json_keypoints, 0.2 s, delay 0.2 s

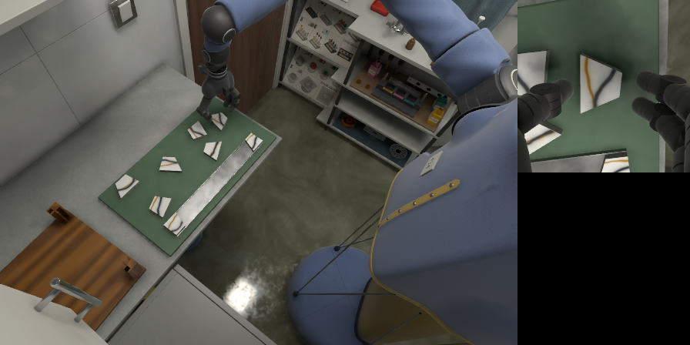R 779 -152 60, 0 -1 -100, -39 -92 1, 63, tips 0 -43 177, 15 42 178, -15 42 178. Base. Camera 388 506 985, 15 -47 -87, -90 -44 8
{"arm": {"points": [779.9, -151.3, 180.1, 795.5, -114.0, 59.6, 763.2, -190.9, 60.5], "thumb": [0.0, -43.5, 176.5], "index": [15.2, 42.4, 177.9], "middle": [-15.2, 42.4, 177.9]}, "base": [0.0, 0.0, 0.000]}

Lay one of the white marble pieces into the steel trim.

{"arm": {"points": [778.6, -146.1, 157.8, 790.4, -117.8, 37.4, 765.4, -177.2, 38.3], "thumb": [0.0, -36.5, 176.3], "index": [15.2, 36.7, 177.7], "middle": [-15.2, 36.7, 177.7]}, "base": [-0.1, 0.0, 0.000]}
